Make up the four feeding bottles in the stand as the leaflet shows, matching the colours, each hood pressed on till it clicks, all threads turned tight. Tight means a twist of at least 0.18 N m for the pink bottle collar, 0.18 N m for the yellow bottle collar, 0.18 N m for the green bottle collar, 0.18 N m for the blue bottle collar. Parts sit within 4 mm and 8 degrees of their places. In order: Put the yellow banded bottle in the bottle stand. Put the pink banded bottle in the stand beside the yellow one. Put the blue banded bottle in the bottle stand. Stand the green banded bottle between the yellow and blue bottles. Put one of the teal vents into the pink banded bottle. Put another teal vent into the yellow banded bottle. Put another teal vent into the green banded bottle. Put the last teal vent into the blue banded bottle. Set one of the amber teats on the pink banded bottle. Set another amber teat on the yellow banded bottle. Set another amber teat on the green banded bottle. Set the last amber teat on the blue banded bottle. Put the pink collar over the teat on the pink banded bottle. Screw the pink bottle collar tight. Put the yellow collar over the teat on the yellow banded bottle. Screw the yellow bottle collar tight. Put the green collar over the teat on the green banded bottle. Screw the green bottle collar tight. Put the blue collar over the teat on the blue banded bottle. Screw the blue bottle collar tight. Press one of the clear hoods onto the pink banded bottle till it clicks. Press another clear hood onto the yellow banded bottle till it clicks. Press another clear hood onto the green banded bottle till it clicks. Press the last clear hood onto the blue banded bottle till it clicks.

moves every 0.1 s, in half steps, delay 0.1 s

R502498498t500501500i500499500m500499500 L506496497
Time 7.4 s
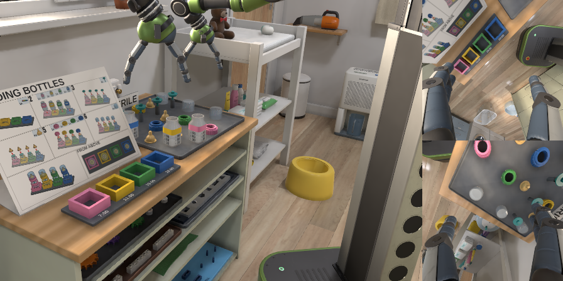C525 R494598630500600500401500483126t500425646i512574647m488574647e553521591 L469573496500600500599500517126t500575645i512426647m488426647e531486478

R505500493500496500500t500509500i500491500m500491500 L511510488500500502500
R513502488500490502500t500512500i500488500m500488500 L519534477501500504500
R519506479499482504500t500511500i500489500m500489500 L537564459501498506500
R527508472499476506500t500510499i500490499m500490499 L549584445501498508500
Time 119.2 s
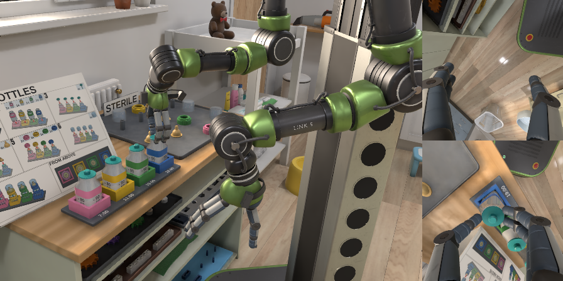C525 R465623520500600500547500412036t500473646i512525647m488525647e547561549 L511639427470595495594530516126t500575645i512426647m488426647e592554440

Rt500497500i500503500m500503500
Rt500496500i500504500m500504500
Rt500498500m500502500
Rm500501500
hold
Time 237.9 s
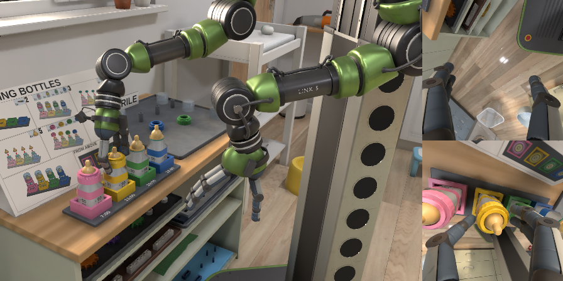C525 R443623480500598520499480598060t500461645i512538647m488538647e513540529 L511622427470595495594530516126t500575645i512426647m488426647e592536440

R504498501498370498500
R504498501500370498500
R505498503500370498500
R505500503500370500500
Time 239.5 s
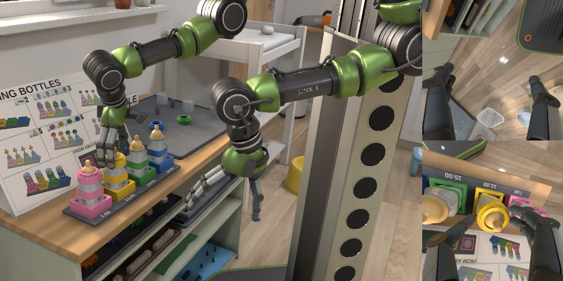C525 R443623481501598480500480402061t500461645i512538647m488538647e509538523 L511622427470595495594530516126t500575645i512426647m488426647e592536440

R498498500500370502500
R500498498500370502500
R500498498500370502500
R500500498500370502500
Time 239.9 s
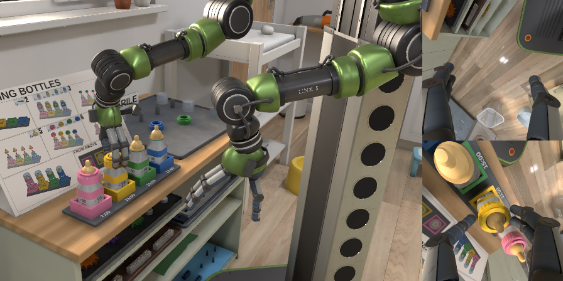C525 R442623481514598486569480431061t500461645i512538647m488538647e514540526 L511622427470595495594530516126t500575645i512426647m488426647e592536440

R500500498500370502500
R500500498500372502500
R502498498500380502500
R500498498498396502500
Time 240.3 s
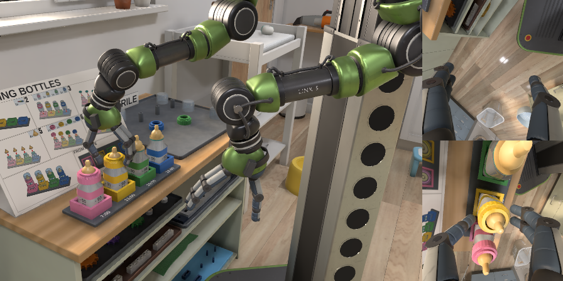C525 R443624481520598500598480499061t500461645i512538647m488538647e516541529 L511622427470595495594530516126t500575645i512426647m488426647e592536440

R500498500498424502500
R500498502498458500500
R502498502500482500500
hold
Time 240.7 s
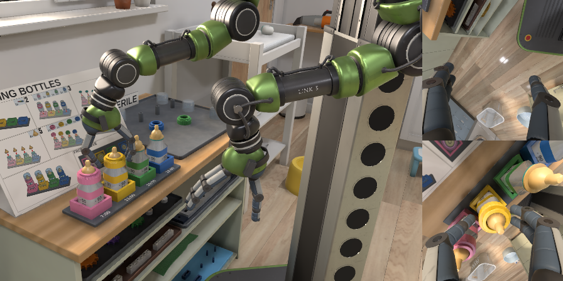C525 R442623480517598508590481540061t500461645i512538647m488538647e517541530 L511622427470595495594530516126t500575645i512426647m488426647e592536440

Rt500505501i500495500m500495500
hold
Rt500505500i500495499m500495500
Rt500505500i500494500m500495500
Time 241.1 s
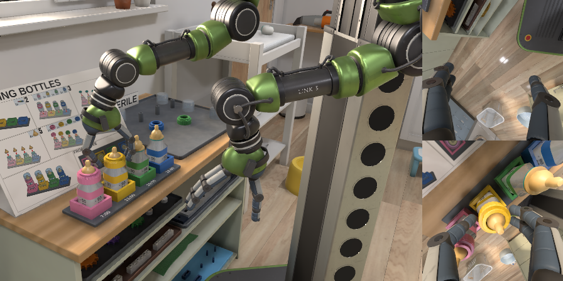C525 R442623480517598508589481541053t500465646i512535647m488535647e517541530 L511622427470595495594530516126t500575645i512426647m488426647e592536440

Rt500506500i500494500m500500499
Rt500505500i500495500
Rt500503499i500498499m500496499
Rt500508498i500494498m500491499
Rt500512496i500490497m500487498
Rt500513497i500489498
Rt500513497i500489498m500488498
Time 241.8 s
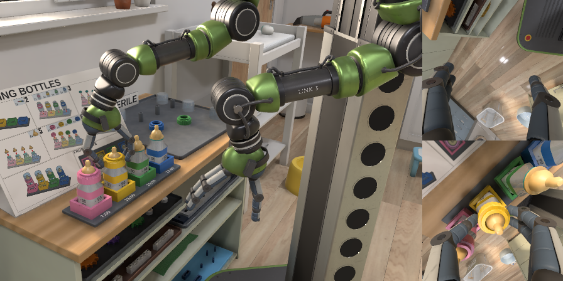C525 R442623480517598508589481541047t500469645i512531646m488533646e517541530 L511622427470595495594530516126t500575645i512426647m488426647e592536440

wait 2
R502498502500528500500
R501498504500560500500
R501500504500594500500
R501500506500614500500
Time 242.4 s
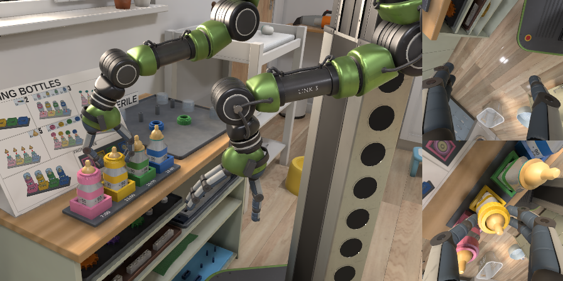C525 R442623481519598503597480514046t500469645i512531646m488533646e517541529 L511622427470595495594530516126t500575645i512426647m488426647e592536440

R503500506500626500500
R503498506500630502500
R503498504502632502500
R503498504502632500500
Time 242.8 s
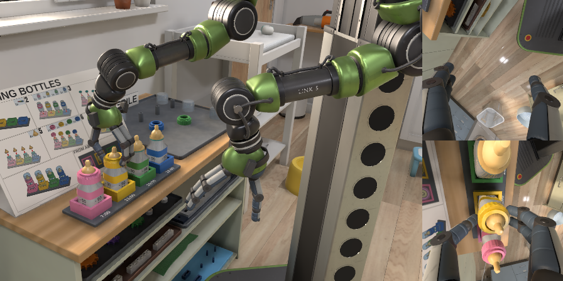C525 R443623481515598488580481443046t500469645i512531646m488533646e515540527 L511622427470595495594530516126t500575645i512426647m488426647e592536440

R504500501500632500500
R504500501500630500500
R504500501500630500500
R504498501500630498500
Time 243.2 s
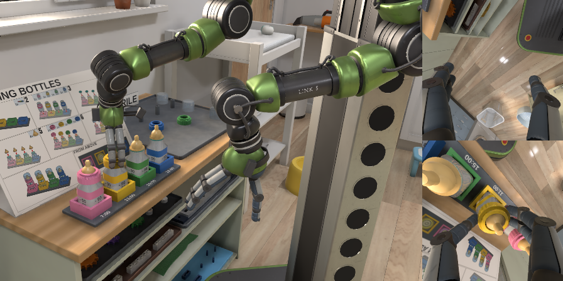C525 R443624481502598481516481403046t500469645i512531646m488533646e510538524 L511622427470595495594530516126t500575645i512426647m488426647e592536440

R504500499500632498500
R504500499500632498500
R504500497500632498500
R504500497500630498500
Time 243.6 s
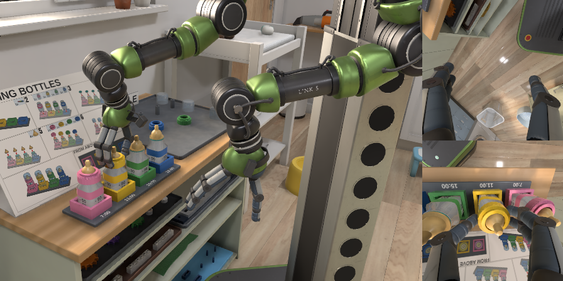C525 R444624481488598485442481421046t500469645i512531646m488533646e507537522 L511622427470595495594530516126t500575645i512426647m488426647e592536440

R504500497498630500500
R502500498498632500500
R502500498498632500500
R499500496498632500500
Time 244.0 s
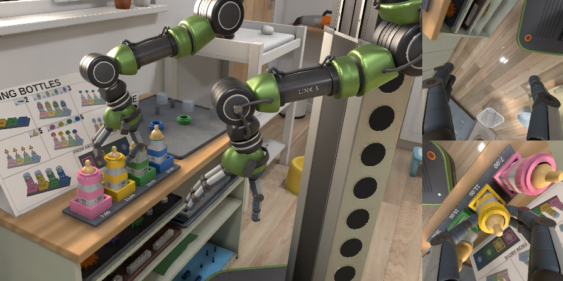C525 R444624481481598498403481484046t500469645i512531646m488533646e506537523 L511622427470595495594530516126t500575645i512426647m488426647e592536440

R499500496496632501500
R499500496496632501500
R497500496496632503500
R497500496498632502500
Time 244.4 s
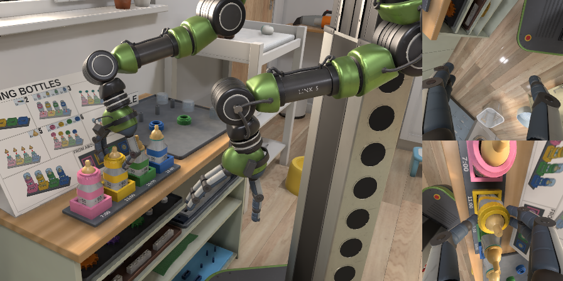C525 R444624480485598512420481557046t500468645i512531646m488533646e508538526 L511622427470595495594530516126t500575645i512426647m488426647e592536440

R496500499498632502500
R496500499498632502500
R496500499498624502500
R496500501499614504500
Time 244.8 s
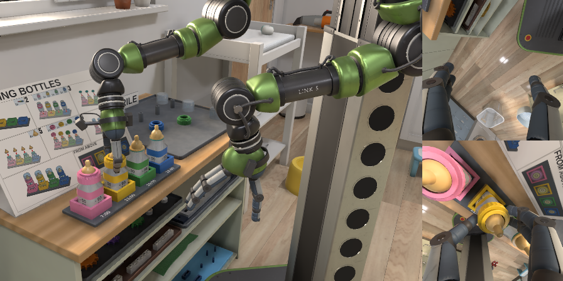C525 R443624480498598520483480597046t500468645i512531646m488533646e512540528 L511622427470595495594530516126t500575645i512426647m488426647e592536440

R496498501499598504500
R498498500499586504500
R498498500499570504500
R500500500500554502500
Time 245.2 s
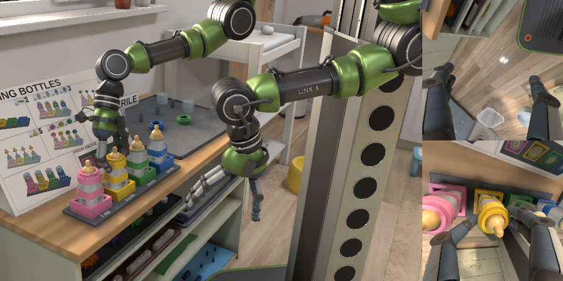C525 R443624480507598518534481592046t500468645i512530646m488533647e515541530 L511622427470595495594530516126t500575645i512426647m488426647e592536440

R500500500500534502500
R504500499
Rt500513497i500493499
hold
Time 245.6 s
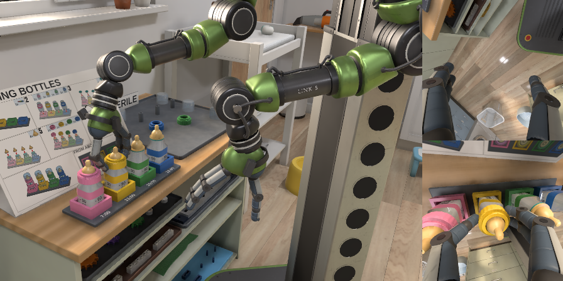C525 R442624481509598517546481586045t500469645i512528646m488533647e515541530 L511622427470595495594530516126t500575645i512426647m488426647e592536440

hold
R506500499500478500500
R508500499500456500500t500510498i500495499m500491499
R506500499500458500500t500503500i500498500m500497500
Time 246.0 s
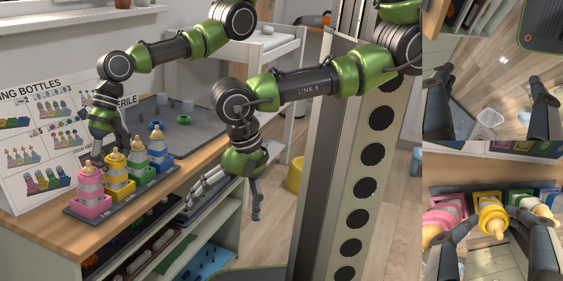C525 R442624480508598518537480591045t500469645i512529646m488533647e515541530 L511622427470595495594530516126t500575645i512426647m488426647e592536440

Rt500499500i500501500m500501500
Rt500498500i500502500m500502500
R502502500498498500500t500497500i500503500m500503500
Ri500503500m500503500
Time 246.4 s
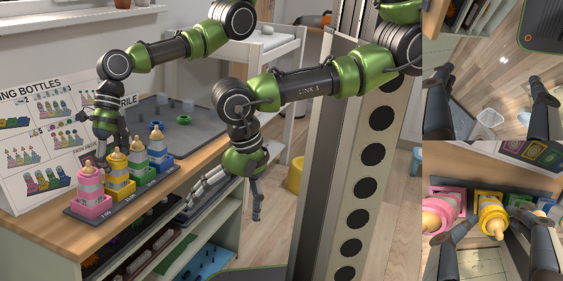C525 R443624480506598519527481594050t500466645i512531646m488536647e515540530 L511622427470595495594530516126t500575645i512426647m488426647e592536440

R500500500t500498500
Rm500499500
R500494500t500498500i500502500m500499500
R502476502
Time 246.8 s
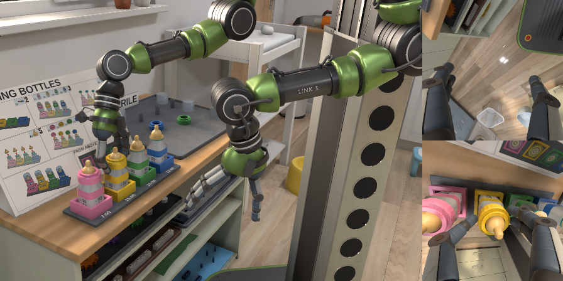C525 R443624480506598518527481594053t500464645i512533646m488537647e515541530 L511622427470595495594530516126t500575645i512426647m488426647e592536440

R502454502
R502430502
R503420506t500496500i500505500m500503500
R509418525500502500500t500495500i500507500m500504500
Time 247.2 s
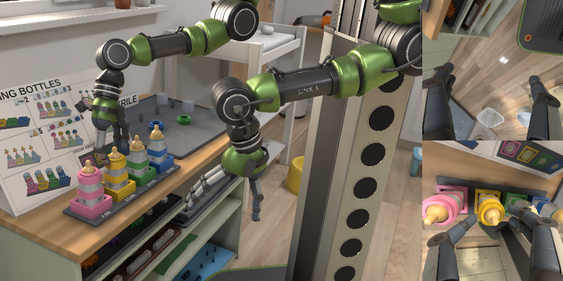C525 R443616480505598518527481594055t500463645i512534646m488536647e517541531 L511622427470595495594530516126t500575645i512426647m488426647e592536440

R515426550498504500500i500506500
R526454583496504501500
R531482609496506501500
R537506624496506501500
